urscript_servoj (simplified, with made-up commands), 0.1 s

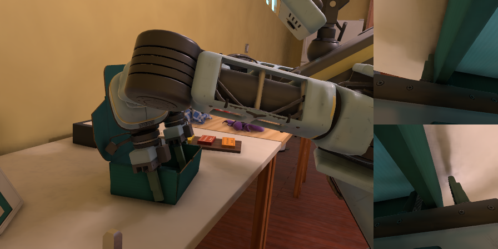R joints 134 23 -111 90 117 -83 57, 483 -104 802, -33 -1 -94, 6 -100 -1, 50. L joints 139 29 -117 98 -62 77 -119, 469 139 801, -30 -1 -95, 4 -100 0, 9. Torso joints 302. Base. Camera 198 850 1135, 28 -94 -21, -95 -30 6
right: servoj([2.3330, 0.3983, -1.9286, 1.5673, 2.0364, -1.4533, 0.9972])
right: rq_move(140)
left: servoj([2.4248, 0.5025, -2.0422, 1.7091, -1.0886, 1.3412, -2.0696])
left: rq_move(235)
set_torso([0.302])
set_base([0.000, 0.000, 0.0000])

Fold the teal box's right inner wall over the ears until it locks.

right: servoj([2.3224, 0.3917, -1.9281, 1.5475, 2.0532, -1.4703, 0.9833])
left: servoj([2.3979, 0.4884, -2.0408, 1.6619, -1.0415, 1.3822, -2.1018])
left: rq_move(245)
set_base([0.000, 0.000, 0.0002])
